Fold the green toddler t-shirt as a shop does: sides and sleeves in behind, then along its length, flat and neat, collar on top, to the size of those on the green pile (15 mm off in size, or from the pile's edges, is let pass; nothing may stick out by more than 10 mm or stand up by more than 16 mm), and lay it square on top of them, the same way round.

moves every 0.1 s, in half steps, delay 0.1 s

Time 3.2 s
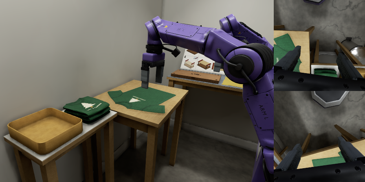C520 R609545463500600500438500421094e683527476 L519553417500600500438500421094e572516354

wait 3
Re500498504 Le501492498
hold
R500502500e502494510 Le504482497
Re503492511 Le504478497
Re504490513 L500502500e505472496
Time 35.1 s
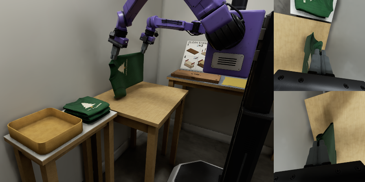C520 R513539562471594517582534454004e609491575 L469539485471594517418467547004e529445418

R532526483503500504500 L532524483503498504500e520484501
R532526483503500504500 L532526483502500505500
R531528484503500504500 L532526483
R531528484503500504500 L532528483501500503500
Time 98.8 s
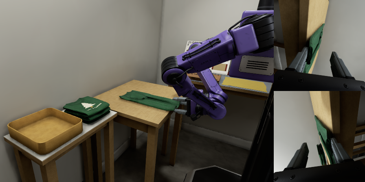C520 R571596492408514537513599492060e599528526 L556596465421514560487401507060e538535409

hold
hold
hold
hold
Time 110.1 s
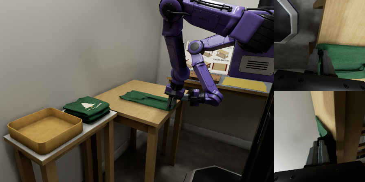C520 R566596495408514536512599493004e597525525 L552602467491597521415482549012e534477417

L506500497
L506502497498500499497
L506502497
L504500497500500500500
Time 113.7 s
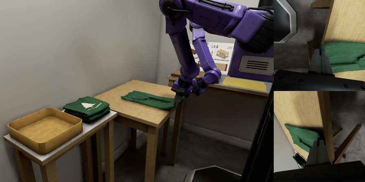C520 R573595491435573521564568463004e592486523 L558595464485596524416474547004e534474414

R513492493484500469500 L512492495
R513492493484500469500 L512492495
R514490491483500468500 L513492493
R516490490482500470500 L514490491
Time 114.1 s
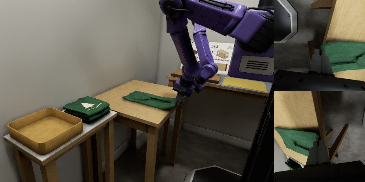C520 R575594490447584514574553458004e596477526 L560594463484596525416474547004e534474414

R516488490483500471500 L516490490498500499500
R519488490485500472500 L516488490497500496500
R519484490486500475500 L522486489497500494500
R523480487487500477500 L524482488495500488500
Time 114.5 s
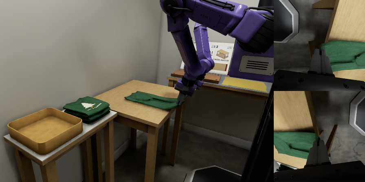C520 R577593489461592506581537454004e600470528 L562593461485596524416475548004e534472414

R523478485487500477500 L527478487493502487500
R529476483488500480500 L528476485492500485500
R530474482488500480500e518448469 L531474484492500485500
R532472481488500480500e518446460 L532472483492500485500
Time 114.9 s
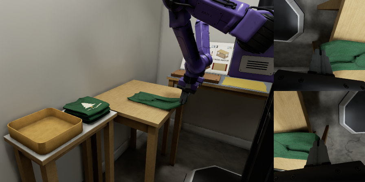C520 R581589486473596500584524452004e603463527 L566589459491597521415482549004e536468413

R532472481489500478500e519444451 L532472483492500485500
R534472482489500478500e520444443 L532472481491500486500
R533474483490500479500e520448439 L532472483491500486500
R531474484491500482500e521452441 L532474483491500486500
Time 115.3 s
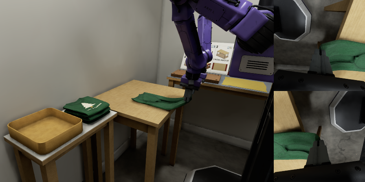C520 R586585483483598493586511451004e606455520 L571585457499599517413491549004e538463411

R531474484492500485500e521462459 L532474483492500485500
R529474483491500486500e523472482 L531474484494500486500
R529476483491500486500e522488523 L531474484494500486500
R529476483491500486500 L531476484494500486500
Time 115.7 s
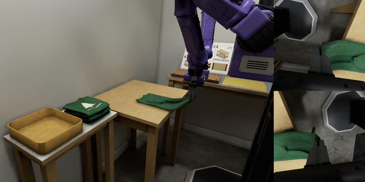C520 R591581481492599489587502451004e609448513 L576581454506599512413499549004e540459409

R531478484491500486500 L528478485493500487500
R528480485493500487500 L524480488493502487500
R523484490495500488500 L521482490494502490500
R516488490 L516488490495500493500
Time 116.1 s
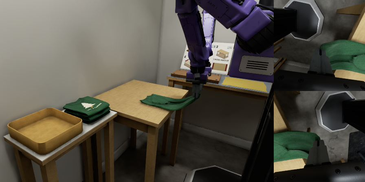C520 R595577478498599484587494451004e613448521 L580577451513599509413507549004e539458405

R510492494 L510492494
R506496497499500497500
R503498499 L503498499
R500500500498500499500
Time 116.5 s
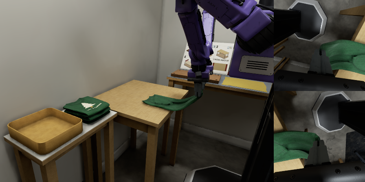C520 R597576477502599483586490451004e614449525 L582576450516599507413510549004e539458404

R500500500
hold
hold
R503498499499500497500 L503498499499500497500
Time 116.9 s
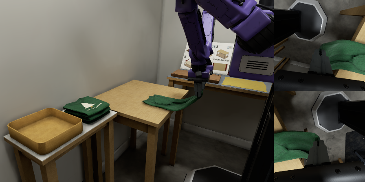C520 R597576477502598483586490451004e614449526 L582576450516599507413510549004e539458404

R503496499497500496500 L504496497498500495500
R505492498497500494500 L506492497497500492500
R508490497496500491500 L508490497494500490500
R512486495493500487500 L513486497493500487500
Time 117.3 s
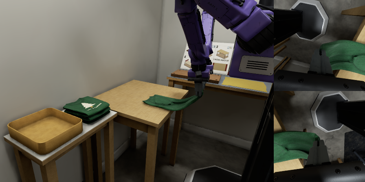C520 R598575477504598481586487451004e615450528 L583575450518598506414513549004e538459402

R514484494492500485500 L515484497491500486500
R514484494492500485500 L515484497492500485500
R515486497491500486500 L513486496493500487500
R511488497495498488500 L511488497495500488500
